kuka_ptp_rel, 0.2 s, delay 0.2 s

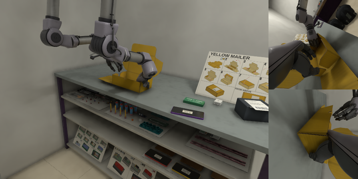R joints -10 -7 88 45 -49 -132, 412 -114 27, 69 0 -73, -3 100 -3, 6, tips 14 37 124, 21 58 124, 5 58 125, -12 57 122, -30 57 109. L joints -18 -3 110 48 -69 -100, 354 114 110, 42 -16 -89, -10 97 -22, 36, tips 15 -21 124, 23 -72 126, 5 -72 125, -11 -40 66, -27 -37 59. Torso joints 647. Base. Camera -478 -776 406, 71 61 -34, 66 -75 3

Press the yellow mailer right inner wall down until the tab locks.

R: GRIP(0.0)
L: PTP_REL {A1 0.11, A2 -0.38, A3 -1.51, A4 -0.71, A5 0.80, A6 -0.27}
L: GRIP(26.2)
L: SET_thumb({thumb_x 0.0, thumb_y -1.1, thumb_z -0.5})
L: SET_index({index_x -0.3, index_y 1.6, index_z -0.5})
L: SET_middle({middle_x 0.0, middle_y 1.2, middle_z -0.5})
